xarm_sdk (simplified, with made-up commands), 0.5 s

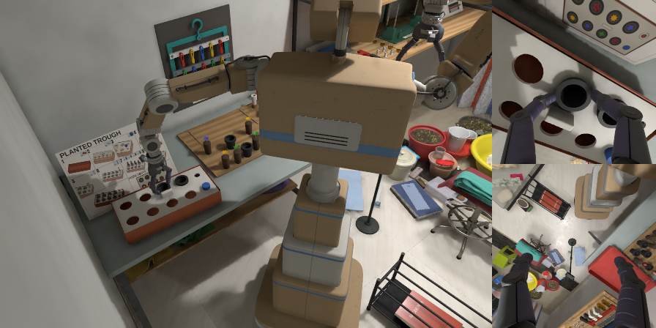R 291 -251 528, 0 0 -100, 0 100 0, 126, tips 0 -74 146, 0 74 147. L -108 643 85, 0 0 -100, 99 -16 0, 51, tips 0 34 146, 0 -34 146. Base. Camera -996 -69 1127, 70 27 -66, 31 -95 -5
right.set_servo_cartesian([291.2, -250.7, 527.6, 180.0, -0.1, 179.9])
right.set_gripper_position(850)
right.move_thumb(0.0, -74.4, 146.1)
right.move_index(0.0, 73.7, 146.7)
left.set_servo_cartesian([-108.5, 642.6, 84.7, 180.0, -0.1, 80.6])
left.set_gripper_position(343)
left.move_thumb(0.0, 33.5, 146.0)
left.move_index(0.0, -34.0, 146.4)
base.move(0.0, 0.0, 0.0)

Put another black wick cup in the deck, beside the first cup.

right.set_servo_cartesian([291.1, -250.5, 527.6, 179.9, -0.1, 179.9])
left.set_servo_cartesian([-108.3, 642.6, 83.7, 180.0, -0.2, 80.6])
left.set_gripper_position(466)
left.move_thumb(0.0, 43.0, 146.0)
left.move_index(0.0, -43.7, 146.5)
